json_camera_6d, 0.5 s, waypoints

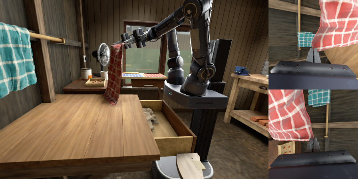R -146 -336 944, -87 41 -29, -27 -87 -40, 2. L -50 -285 769, -86 41 -29, 28 87 40, 2. Base. Camera 1156, 4 -96 -28
{"right": {"position": [-0.146, -0.336, 0.944], "rotation": [0.415, 0.271, -0.869, -0.275, -0.873, -0.403], "gripper": 0.002}, "left": {"position": [-0.050, -0.285, 0.769], "rotation": [-0.419, -0.268, 0.868, 0.278, 0.872, 0.403], "gripper": 0.002}, "base": [0.000, 0.000, 0.000]}

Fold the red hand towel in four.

{"right": {"position": [-0.145, -0.351, 0.939], "rotation": [0.415, 0.271, -0.869, -0.276, -0.872, -0.404], "gripper": 0.000}, "left": {"position": [-0.050, -0.301, 0.764], "rotation": [-0.418, -0.268, 0.868, 0.279, 0.872, 0.403], "gripper": 0.000}, "base": [0.000, 0.000, 0.000]}
